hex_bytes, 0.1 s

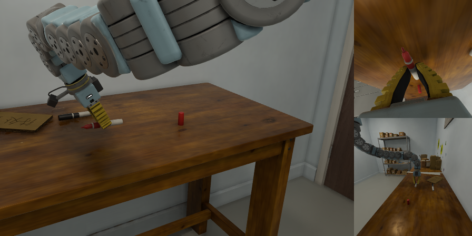R -192 371 907, 40 88 25, -52 0 85, 12. Camera 414, 2 36 93, 100 -4 0

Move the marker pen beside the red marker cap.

76487782D7D88D0863EEF
